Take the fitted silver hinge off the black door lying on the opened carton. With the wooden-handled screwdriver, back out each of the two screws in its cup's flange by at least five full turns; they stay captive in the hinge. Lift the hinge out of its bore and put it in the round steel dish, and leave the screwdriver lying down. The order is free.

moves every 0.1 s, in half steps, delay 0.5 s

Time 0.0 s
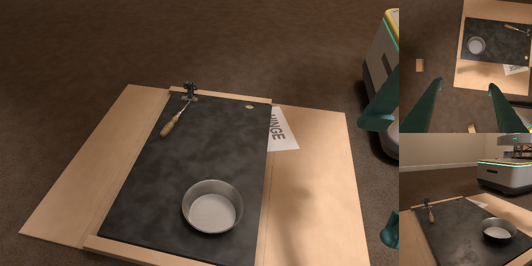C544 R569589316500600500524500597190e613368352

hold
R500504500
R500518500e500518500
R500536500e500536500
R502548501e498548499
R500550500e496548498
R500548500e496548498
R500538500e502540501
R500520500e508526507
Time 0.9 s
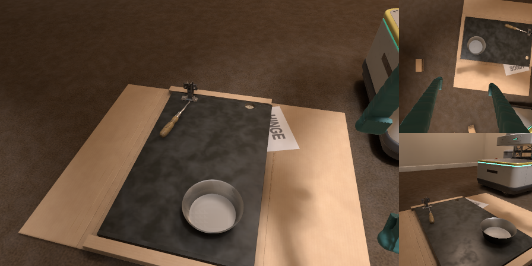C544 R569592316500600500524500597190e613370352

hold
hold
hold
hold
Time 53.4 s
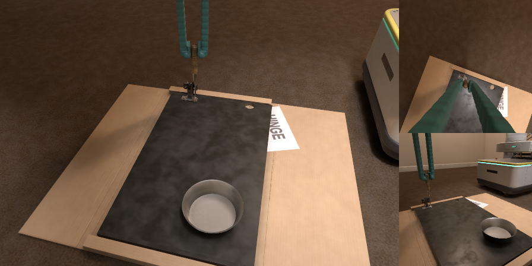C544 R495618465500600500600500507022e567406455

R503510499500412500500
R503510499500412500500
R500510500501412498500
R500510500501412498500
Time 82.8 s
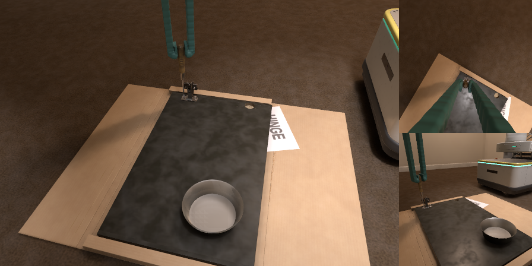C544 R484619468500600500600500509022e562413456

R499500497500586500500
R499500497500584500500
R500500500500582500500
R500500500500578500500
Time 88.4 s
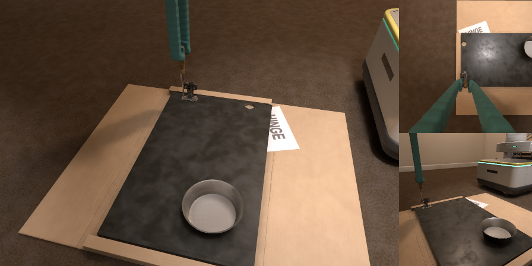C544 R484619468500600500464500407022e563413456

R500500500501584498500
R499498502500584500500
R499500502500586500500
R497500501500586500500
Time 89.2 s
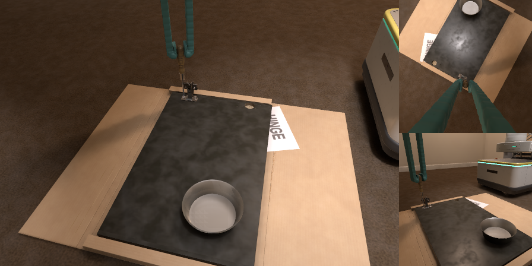C544 R483619468500600500400500493022e563413455

R501500503500584500500
R502500501500584500500
R500498500500586500500
R500498500500586500500
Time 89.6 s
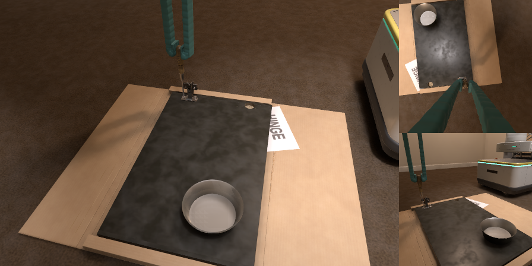C544 R483619468500600500415500553022e563413456

R502500501500584500500
R502500501500584500500
R502500501500586500500
R502498501500586500500
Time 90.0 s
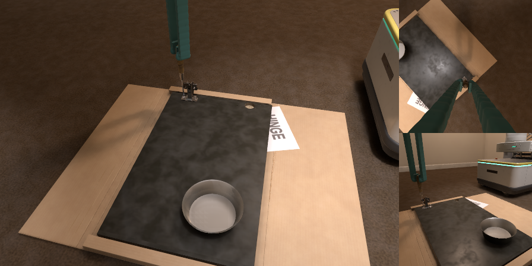C544 R483619468500600500462500593022e562413456

R502500501500584500500
R500500500500584500500
R500500500500586500500
R501498498500586500500
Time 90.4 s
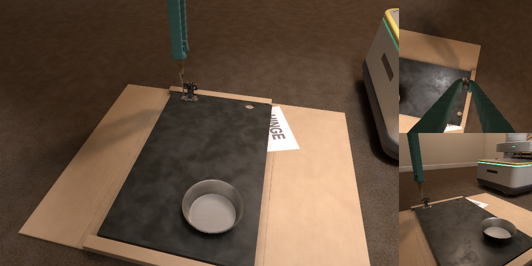C544 R483619468500600500523500597022e563413456

R501500498499584502500
R503500499499584502500
R502498501500582500500
R500498500500582500500
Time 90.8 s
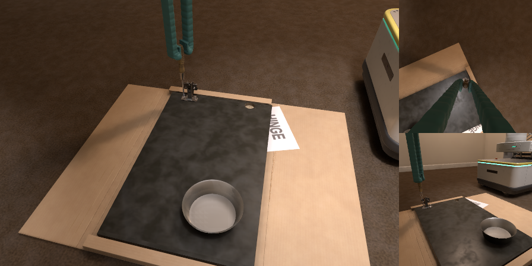C544 R484619468500600500576500565022e563413456

R501500498500584500500
R501500498500584500500
R501500498500584500500
R498500499500586500500
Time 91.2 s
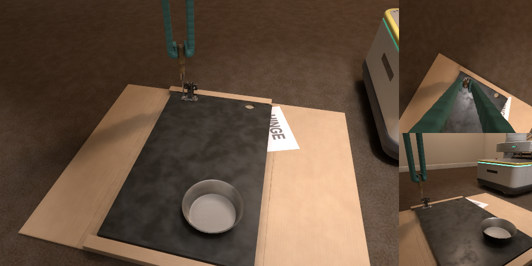C544 R484619468500600500600500509022e563412456

R498500499500586500500
R499498497500584500500
R501498498500582500500
R500498500500578500500
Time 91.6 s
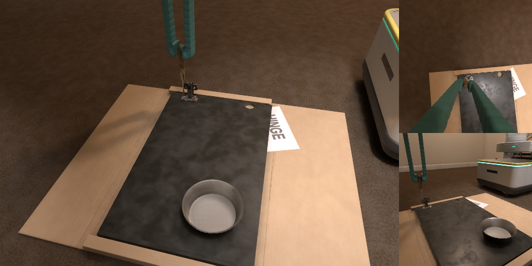C544 R484619468500600500587500450022e563412456

R500506500500552500500
R503512499500518500500
R503510499500474500500
R503510499500438500500
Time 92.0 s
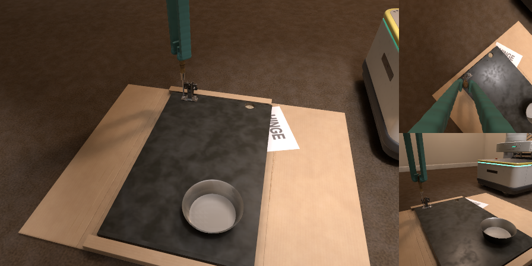C544 R484619468500600500541500409022e563413456

R502510501500420500500
R504510502500414500500
R504510502500412500500
R502510501500412500500
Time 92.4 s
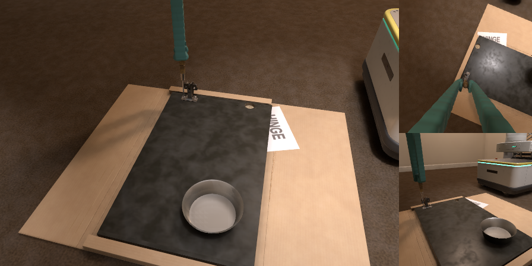C544 R484619468500600500505500400022e562413456

R502510501500410500500
R502510501500410500500
R502510501500412500500
R502510501500414500500
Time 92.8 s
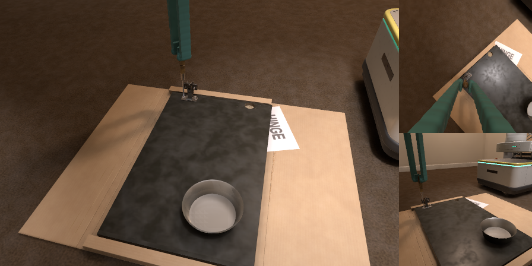C544 R484619468500600500552500415022e563413456

R502510501500414500500
R502510501501414498500
R502510501501412498500
R503510499500412500500
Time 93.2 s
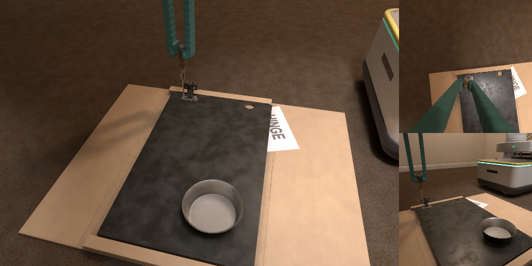C544 R484619468500600500592500461022e563412456

R503510499500412500500
R501510498501410498500
R500510500501410498500
R502510501500412500500
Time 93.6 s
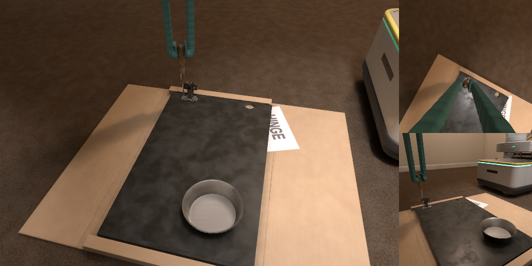C544 R484619468500600500598500521022e563413456

R502510501500412500500
R501510498501412498500
R501510498501410498500
R501510498501410498500
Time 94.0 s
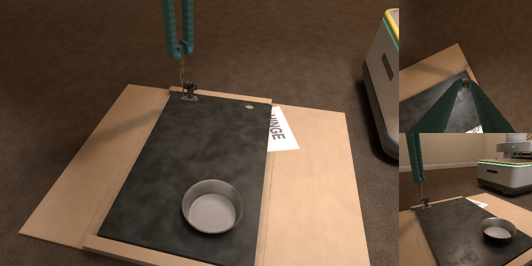C544 R483619468500600500567500574022e563413456

R503510499500412500500
R503510499500412500500
R503510499500412500500
R501510498501412498500
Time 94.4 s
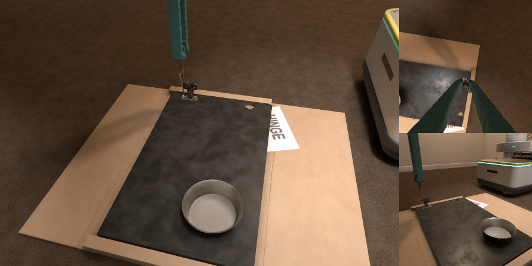C544 R483619468500600500511500599022e563413456

R501510498501410498500
R503510499500410500500
R504510497500412500500
R504510497500412500500
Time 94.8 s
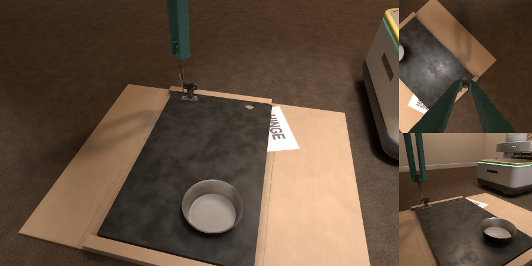C544 R483619468499600500451500587022e563413456

R503510499501412498500
R503510499500412500500
R503510499500412500500
R503510499500412500500
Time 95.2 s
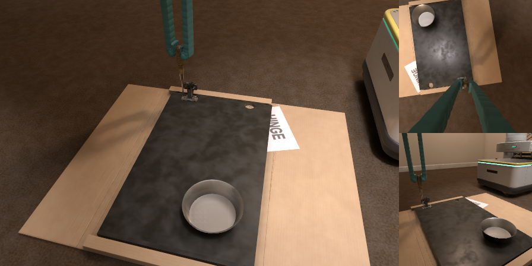C544 R483619468500600500409500542022e562413456

R503510499500414500500
R503510499500414500500
R503510499500412500500
R504510500500414500500
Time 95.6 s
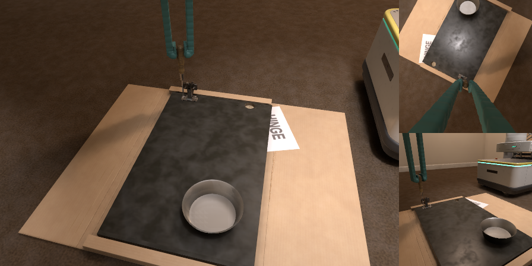C544 R483619468500600500402500481022e563413456

R504510500500440500500
R503510499500472500500
hold
hold
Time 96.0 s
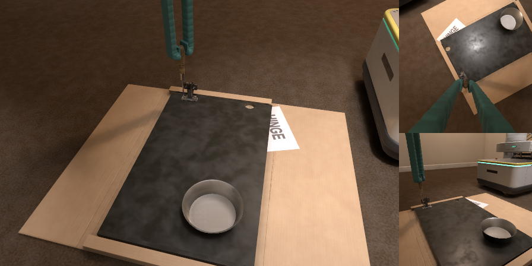C544 R483619468500600500430500428022e563412456

R500504500
R500498500500504500500
R500496500500532500500
R498496499500564500500
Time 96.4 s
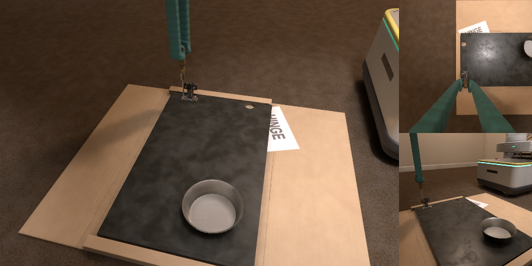C544 R484619468499600500465500406022e563412456

R498500499500580500500
R499500502500582500500
R499500502500582500500
R497498501500584500500
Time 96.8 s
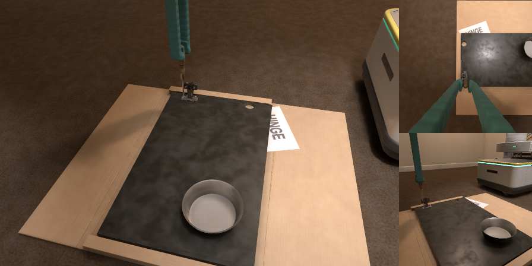C544 R484619468500600500464500407022e563412455

R498500499500584500500
R500500500500584500500
R499500502500584500500
R499498502500586500500
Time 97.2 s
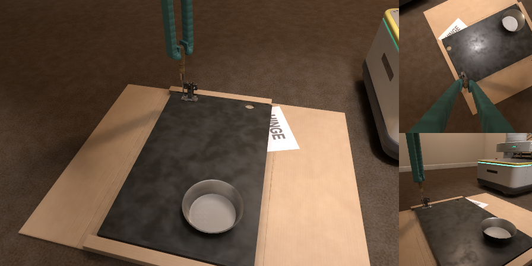C544 R483619468500600500422500437022e563412455

R499498502500586500500
R500500500500584500500
R500500500500584500500
R499500502500586500500
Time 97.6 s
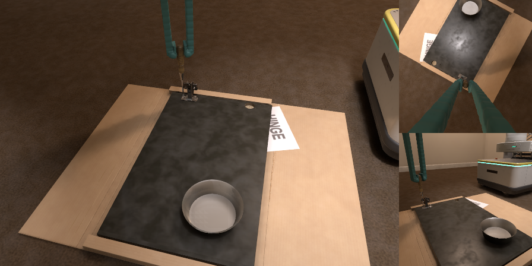C544 R483618468500600500400500493022e563412455

R501500503500586500500
R502500501498584499500
R500498500500584500500
R499498502500586500500
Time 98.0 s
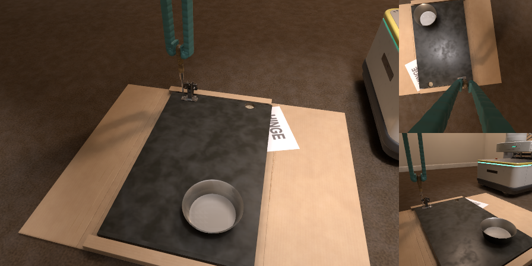C544 R483618468500600500415500553022e563412455

R502500501500586500500
R502500501500584500500
R502500501500584500500
R502498501500586500500
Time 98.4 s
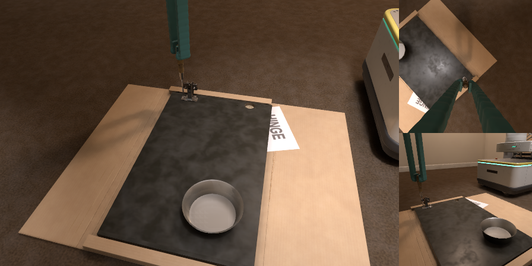C544 R483619468500600500462500593022e563413456

R502500501500586500500
R500500500500584500500
R501500498500584500500
R501498498500586500500
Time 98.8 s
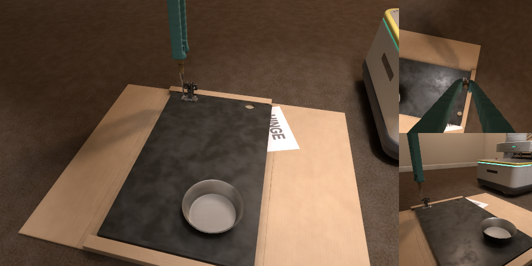C544 R483619468500600500523500597022e563413456

R503498499500586500500
R502500501500584500500
R500500500500582500500
R501500498500582500500
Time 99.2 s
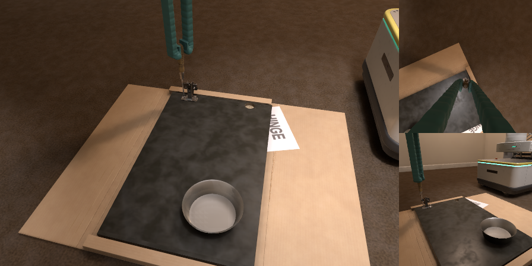C544 R483619469500600500576500565022e563413456

R501498498500584500500
R501498498500584500500
R500500500500584500500
R500500500500584500500
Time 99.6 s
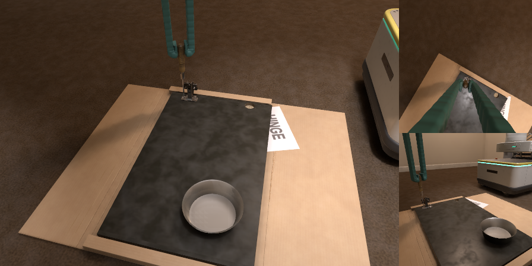C544 R484618468500600500600500509022e563412456

R499500497500586500500
R499500497500584500500
R501500498500582500500
R500498500500578500500
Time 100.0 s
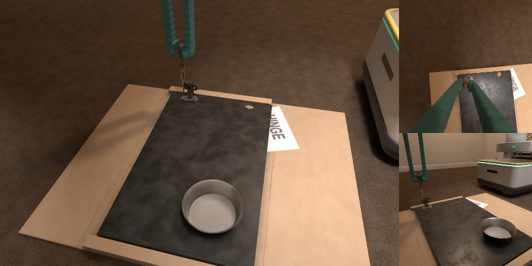C544 R484618468500600500587500450022e563412456

R500506500500552500500
R503512499500518500500
R503510499500474500500
R503510499500438500500
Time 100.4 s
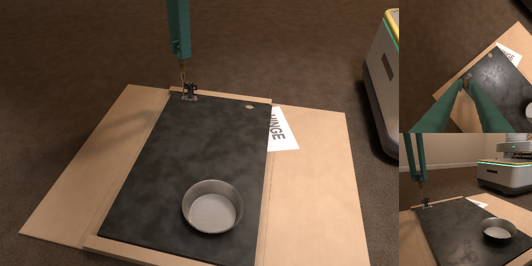C544 R484619468500600500541500409022e563412456

R503510499500420500500
R502510501500414500500
R502510501500412500500
R504510502500412500500
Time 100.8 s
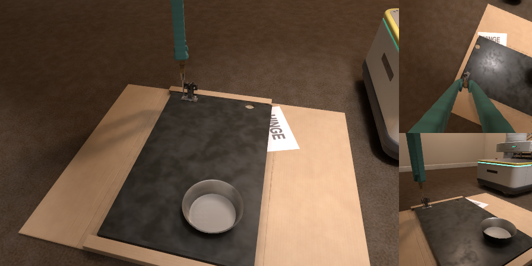C544 R484619468500600500505500400022e563412456

R502510501500412500500
R502510501501412498500
R502510501500412500500
R502510501500412500500
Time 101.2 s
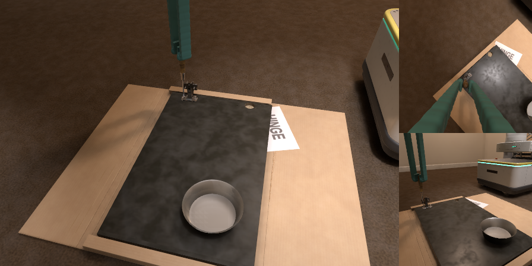C544 R484619468500600500552500415022e563412456

R502510501500414500500
R503510499501414498500
R502510501501412498500
R502510501501412498500
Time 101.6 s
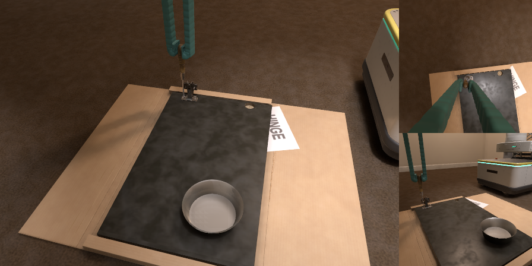C544 R484619468500600500592500461022e563412456

R502510501498412499500
R503510499500412500500
R501510498501410498500
R501510498501410498500
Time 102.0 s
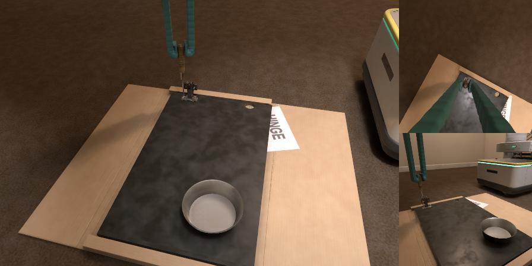C544 R484619468499600500598500521022e563412456

R500510500501412498500
R500510500500412500500
R501510498500412500500
R501510498500412500500
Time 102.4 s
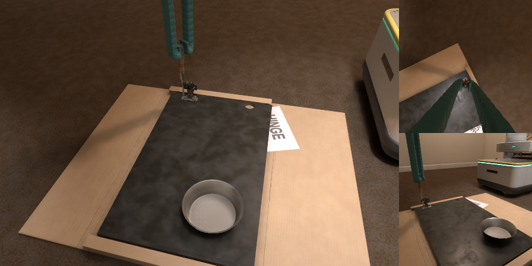C544 R484619469499600500567501574022e563412456

R501510498500410500500
R501510498500410500500
R503510499500412500500
R503510499501412498500
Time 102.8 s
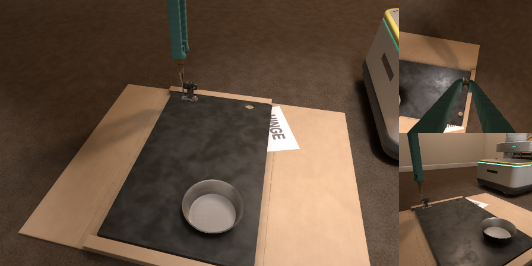C544 R483619468500600500511500599022e563413456

R503510499501412498500
R502510496501412498500
R502510496500412500500
R503510499498410499500
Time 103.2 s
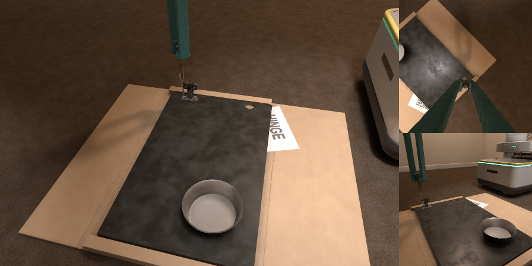C544 R483619468499600500451500587022e563412456

R503510499498410499500
R503510499500412500500
R503510499500412500500
R503510499500414500500
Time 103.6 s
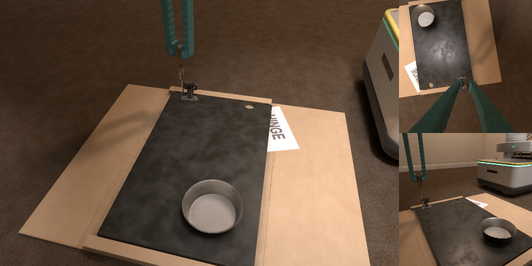C544 R483619468500600500409500542022e563412455

R503510499500414500500
R503510499500414500500
R503510499500412500500
R503510499500414500500
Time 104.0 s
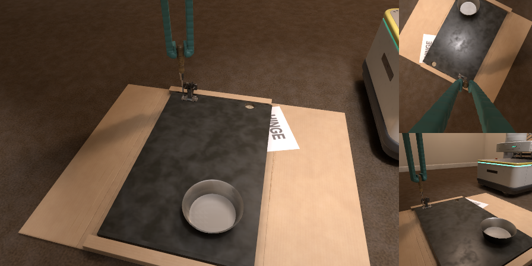C544 R483619468500600500402500481022e563412456

R503510499500440500500
R503510499500472500500
hold
hold
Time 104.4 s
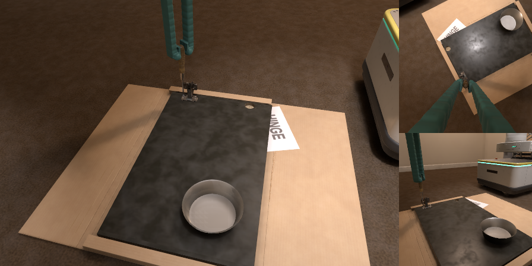C544 R484618468500600500430500428022e563412456

R500504500
R500498500500504500500
R497496501500532500500
R497496501500564500500
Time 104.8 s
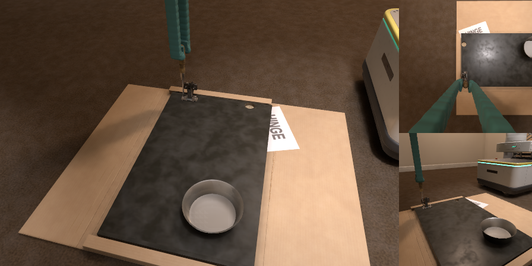C544 R484618468500600500465500406022e563412455

R498500499500582500500
R500500500500584500500
R500500500500582500500
R499498502500582500500
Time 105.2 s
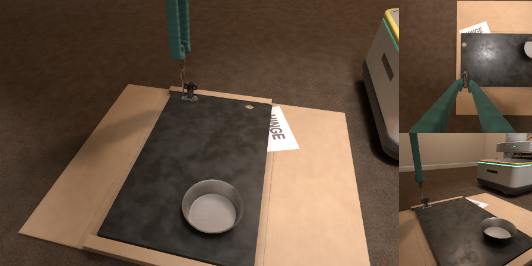C544 R484618468500600500465500406022e563412455

R497500501500584500500
R497500501500584500500
R500500500500584500500
R500498500500586500500
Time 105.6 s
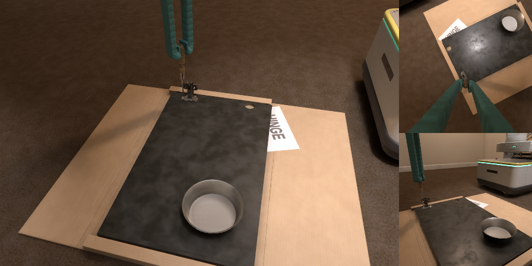C544 R483618468500600500422500438022e563412455

R499498502500586500500
R499500502500584500500
R499500502500584500500
R502500501500586500500
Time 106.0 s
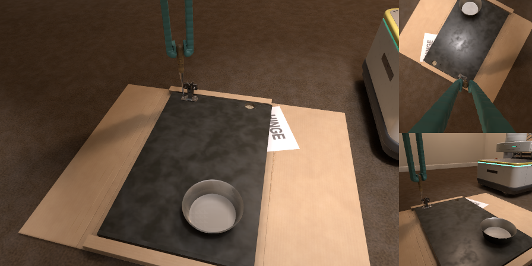C544 R483618468500600500400500493022e563412456

R502500501500586500500
R500500500500584500500
R499498502500584500500
R501498503500586500500
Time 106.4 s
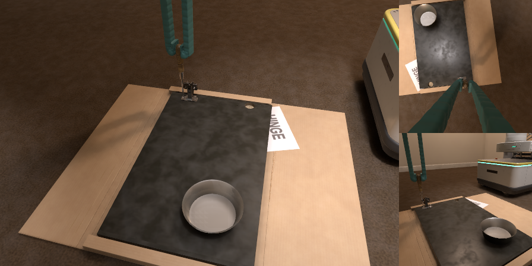C544 R483618468500600500415500553022e563412456

R502500501500586500500
R502500501500584500500
R500500500500584500500
R502498501498586499500
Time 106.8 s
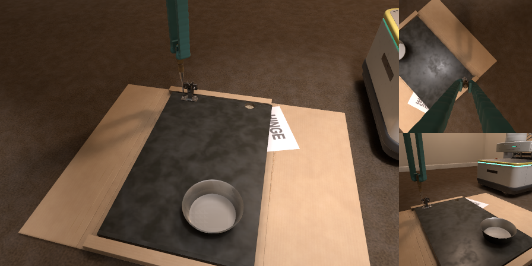C544 R483618468500600500462500593022e563412456

R503500499498586499500
R503500499500584500500
R500500500500584500500
R500498500500586500500
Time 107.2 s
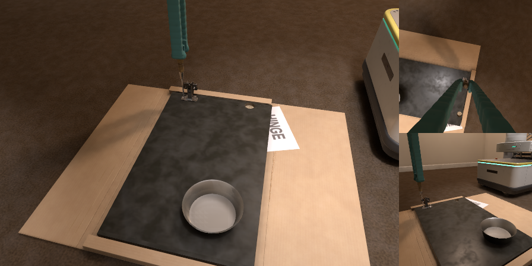C544 R483618468500600500523500597022e563412456

R500500500500586500500
R503500499500584500500
R503500499500582500500
R501498498500582500500
